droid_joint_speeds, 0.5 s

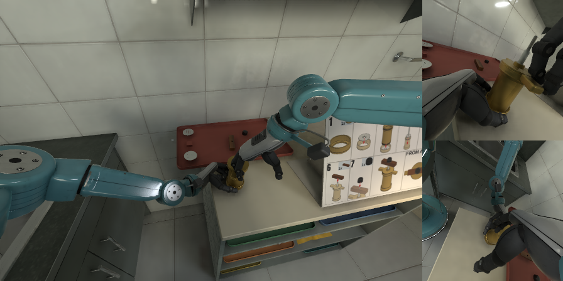R joints 120 57 -101 125 100 -67 3, 410 -182 123, -11 -25 -96, 41 87 -28, 81, tips 15 -3 124, 25 93 126, 6 92 125. L joints 96 12 -125 94 137 25 28, 480 -147 13, -23 -88 -42, -97 26 -1, 37, tips 14 -9 124, 14 -77 125, 6 -45 62. Torso joints 232. Base. Head -10 40. Camera 183 -15 456, 75 -13 -64, -17 -98 0

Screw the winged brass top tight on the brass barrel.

[-0.10, -0.35, 0.02, -0.56, 0.07, 0.03, -0.23, 0.10, 0.000, 0.000, 0.000, 0.000, 0.004, -0.001, 0.001, 0.007, 0.000, 0.00, 0.00, 0.00, 0.00, 0.01, 0.00, 0.00, 0.77, 0.000, 0.000, 0.000, 0.000, 0.000, 0.000, 0.000, 0.000, 0.000, 0.000, 0.000, 0.000, 0.000, 0.00, 0.00]
